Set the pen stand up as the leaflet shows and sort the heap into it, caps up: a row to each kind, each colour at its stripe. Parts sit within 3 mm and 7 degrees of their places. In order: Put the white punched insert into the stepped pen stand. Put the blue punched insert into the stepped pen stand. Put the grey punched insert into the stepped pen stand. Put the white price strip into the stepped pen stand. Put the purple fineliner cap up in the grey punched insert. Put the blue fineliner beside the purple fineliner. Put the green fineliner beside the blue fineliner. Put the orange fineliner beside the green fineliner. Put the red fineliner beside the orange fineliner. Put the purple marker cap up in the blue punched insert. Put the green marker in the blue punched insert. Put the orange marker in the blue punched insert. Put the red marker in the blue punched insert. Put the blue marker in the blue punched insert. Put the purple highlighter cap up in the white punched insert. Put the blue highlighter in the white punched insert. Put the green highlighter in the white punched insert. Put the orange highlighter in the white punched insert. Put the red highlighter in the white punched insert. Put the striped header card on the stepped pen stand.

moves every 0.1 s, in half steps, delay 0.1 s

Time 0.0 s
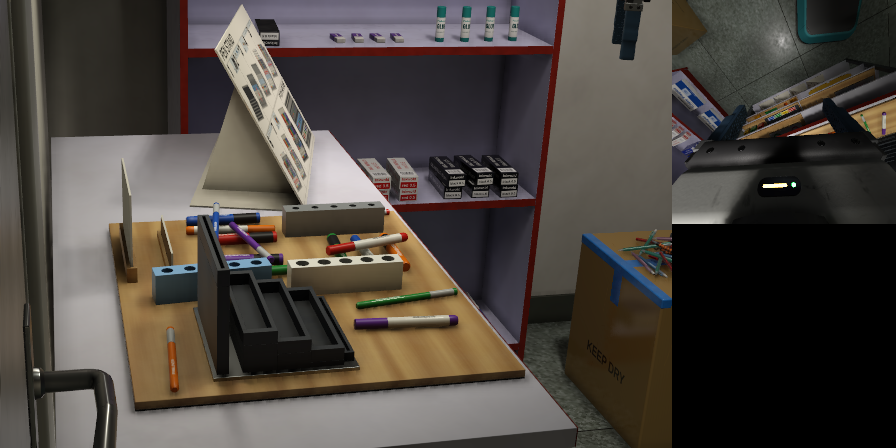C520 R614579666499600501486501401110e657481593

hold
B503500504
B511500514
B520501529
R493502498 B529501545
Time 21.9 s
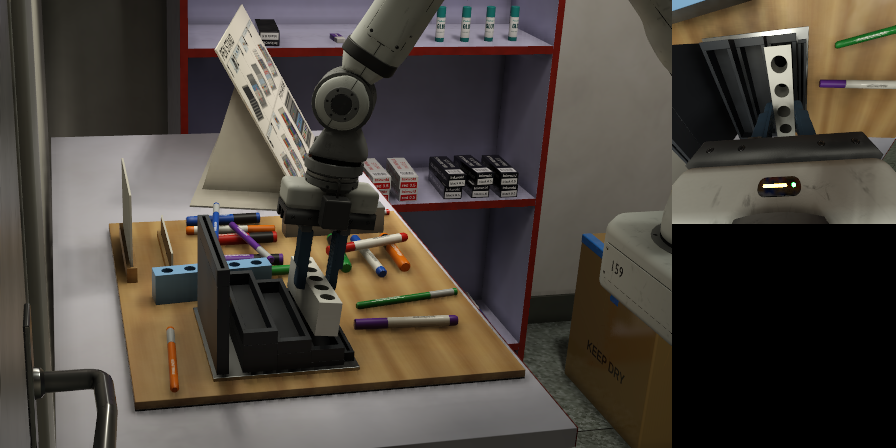C520 R500635556487599493596514524028e561501563

R505506506
R502504506499500498500
R500506503499500496500
R497512502504500489500
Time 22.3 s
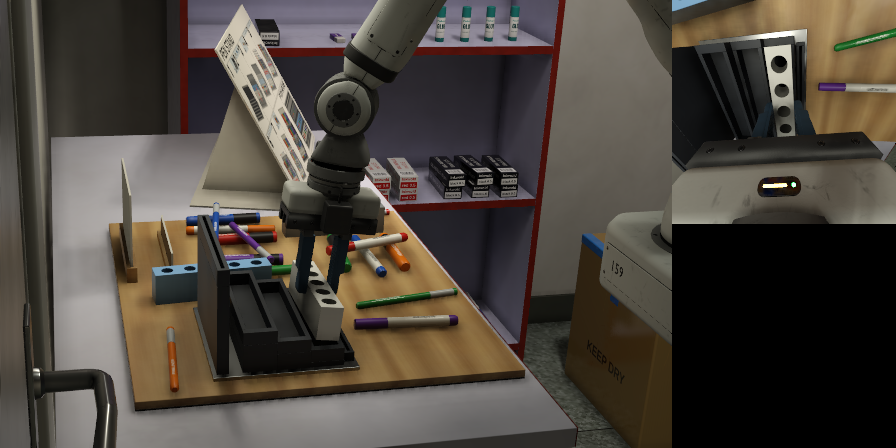C520 R500636557488599493596513524028e560502563

R494518499506500485500
R496524498509500488500
R496522495509500493500
R498510497508500497500
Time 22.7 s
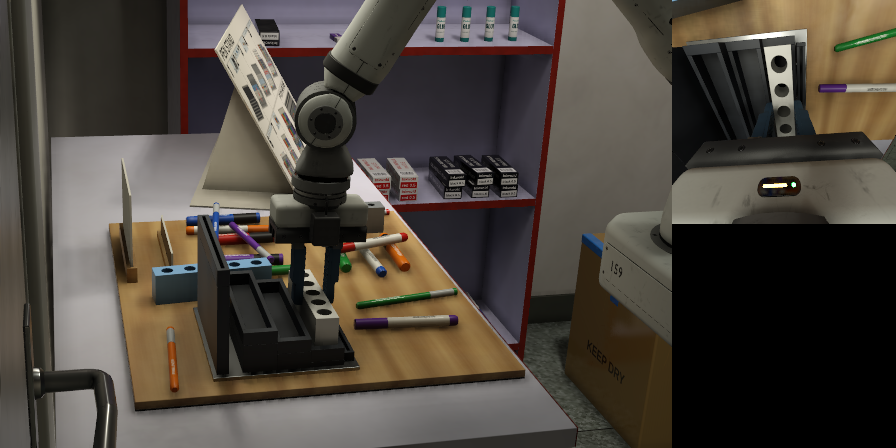C520 R500640556497600499597503524028e556507561

hold
hold
R500502500498500501510
R500502500500500500504
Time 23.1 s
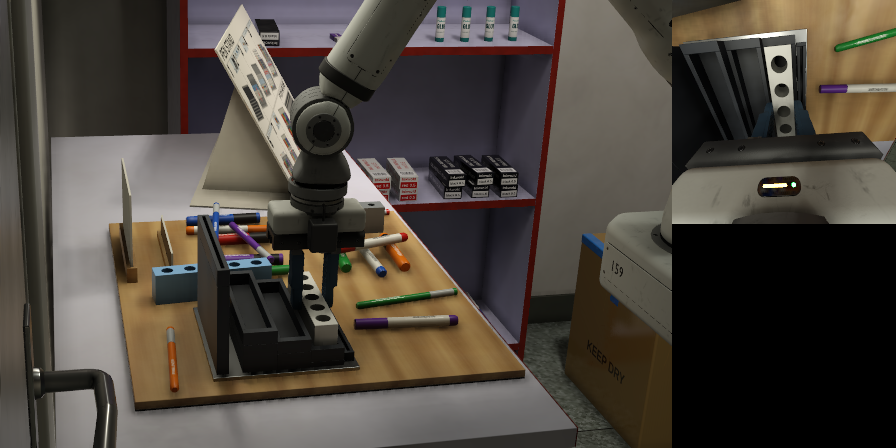C520 R499640556497600500597502524028e555507561

R500498500
R499484498497504500500
R498468501497510500500
R493464508500522500500
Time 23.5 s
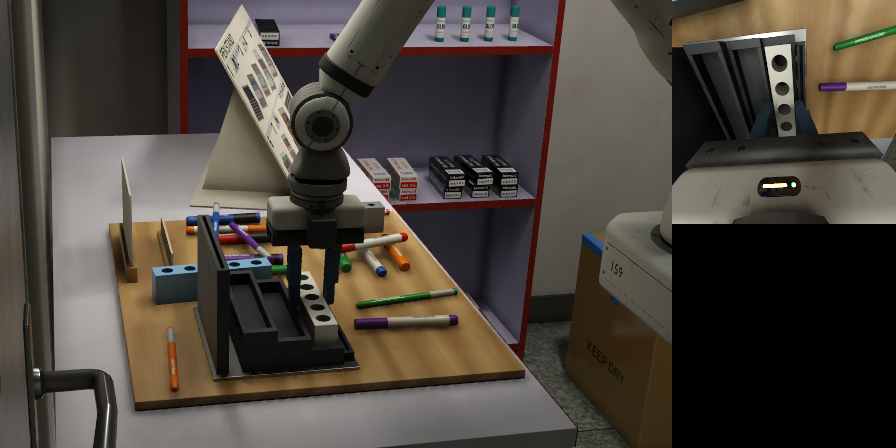C520 R499638556498600499598502522032e556506561

R489472511500532500509
R485480517500536500500
R482482522500536500500
R477482526500536500500
